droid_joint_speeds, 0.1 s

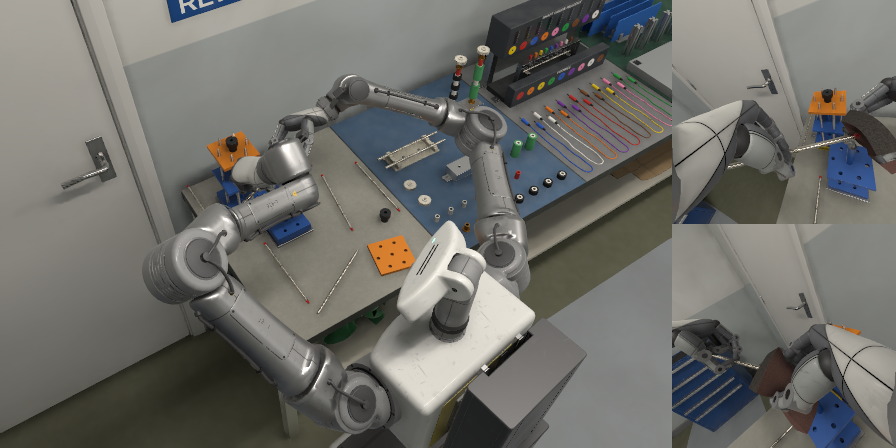R joints 79 62 -51 93 135 -54 30, 643 -80 284, -49 71 -50, 83 56 -1, 36, tips 13 20 135, 25 73 136, 7 71 136, -11 74 132. L joints 135 53 -105 122 88 -71 129, 596 37 304, 14 -23 -96, -87 -50 -1, 0, tips 18 -43 123, 20 -58 124, 7 -49 68, -11 -46 61. Torso joints 569. Base. Camera -240 538 1362, 47 -42 -78, -65 -76 1

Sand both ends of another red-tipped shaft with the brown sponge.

[0.11, -0.35, -0.01, -0.47, -0.11, -0.14, -0.08, 0.80, 0.000, 0.000, 0.000, 0.000, 0.000, 0.000, 0.000, 0.000, 0.000, 0.000, 0.000, 0.000, 0.01, -0.01, 0.01, 0.00, 0.01, -0.01, 0.01, 1.00, 0.000, 0.000, 0.000, 0.000, 0.000, 0.000, 0.000, 0.000, 0.000, 0.000, 0.000, 0.000, -0.001, -0.001, -0.001, 0.01]
